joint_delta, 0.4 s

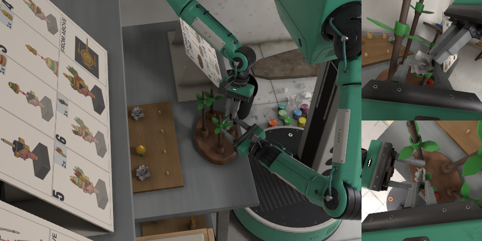R joints 77 12 -124 124 33 -65 -95, 339 43 161, 26 28 -92, 74 -67 0, 14. L joints 32 51 -102 107 -121 -34 -16, 353 69 128, 43 -90 -7, -88 -44 18, 53. Torso joints 786. Camera 728 1007 1467, -13 -60 -79, -96 27 -5

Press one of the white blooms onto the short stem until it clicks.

R513504506523510488505500 L500500500500500500500495
